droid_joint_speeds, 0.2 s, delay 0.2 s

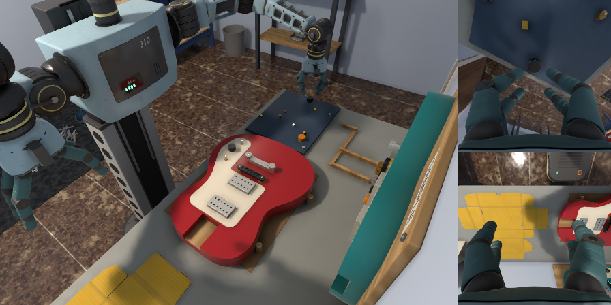R joints 0 108 28 113 -61 106 122, 354 -360 321, 0 0 -100, 0 100 0, 112, tips 19 -66 131, 19 66 131, -19 66 131, -19 -66 131. L joints 97 87 -110 92 -90 77 -145, 411 509 49, 0 0 -100, -87 -49 0, 34, tips 18 25 131, 19 -25 131, -19 -25 131, -19 25 131. Torso joints 678. Base. Camera 776 -415 684, -47 53 -71, 80 60 -7

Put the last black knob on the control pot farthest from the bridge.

[0.00, 0.00, 0.00, 0.00, 0.00, 0.00, 0.00, 0.00, 0.000, 0.000, 0.000, 0.000, 0.000, 0.000, 0.000, 0.000, 0.000, 0.000, 0.000, 0.000, 0.00, 0.00, 0.00, 0.00, 0.00, 0.00, 0.00, 0.70, 0.000, 0.000, 0.000, 0.000, 0.000, 0.000, 0.000, 0.000, 0.000, 0.000, 0.000, 0.000, 0.000, 0.000, 0.000, 0.00]
